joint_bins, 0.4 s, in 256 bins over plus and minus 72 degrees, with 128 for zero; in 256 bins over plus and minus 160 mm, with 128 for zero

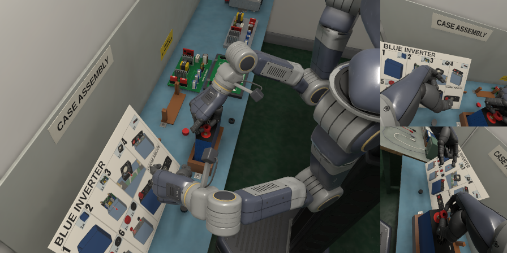R joints -69 10 37 110 7 -83 -20, 362 51 199, 0 -1 -100, 61 79 0, 10, tips 17 30 106, 18 64 107, 6 45 63, -10 42 56, -22 42 51. L joints 43 -4 -1 115 55 -87 0, 406 234 251, 20 -74 -65, -96 -27 0, 32, tips 15 -14 124, 15 -79 126, 6 -44 74, -10 -40 66, -22 -39 60. Torso joints 687. Base. Camera 253 622 950, 16 -59 -79, -96 -29 2

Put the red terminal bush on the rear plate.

128 124 128 125 130 135 128 0 128 128 128 128 128 128 128 128 128 128 128 128 128 128 128 128 128 128 128 128 128 128 86 128 128 128 128 128 128 128 128 128 128 128 128 128 128 128 128 128 128 128
